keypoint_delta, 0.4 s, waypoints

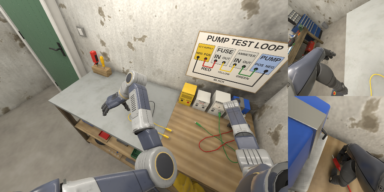R 596 690 359, 9 99 11, 81 0 -59, 17, tips 17 25 106, 17 69 108, 7 44 74, -10 40 66, -21 40 59. L -145 492 376, 1 100 1, 100 -1 3, 96, tips 15 12 123, 21 -106 124, 4 -106 125, -13 -107 122, -28 -104 102. Base. Camera 688, 0 72 70, 100 0 0

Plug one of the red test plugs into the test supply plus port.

R500500500508500494492500506t500505500i501491500m500500500r500500500l500500500 L500500500500500500500500500 B500500500
